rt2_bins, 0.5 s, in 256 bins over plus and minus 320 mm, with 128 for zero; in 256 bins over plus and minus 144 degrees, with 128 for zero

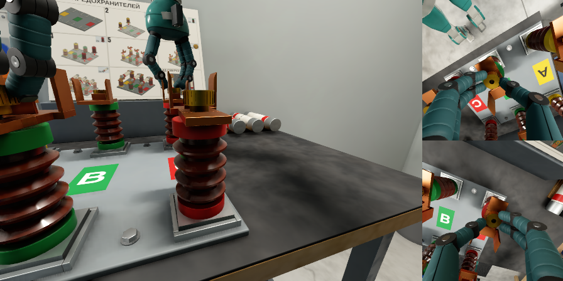R 572 -146 158, 1 -1 -100, 25 -97 1, 21, tips 0 -19 145, 12 18 147, -12 19 146. L 351 39 150, 0 1 -100, 67 74 1, 19, tips 0 19 145, 12 -17 146, -12 -18 146. Base. Camera 180 -43 142, 85 -44 -29, -46 -89 0

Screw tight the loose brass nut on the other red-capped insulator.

0 128 128 127 128 129 185 217 128 129 128 128 126 128 128 127 128 128 127 128 127 128 71 246 128 128 128 128 128 128 128 128 128 128 128 128
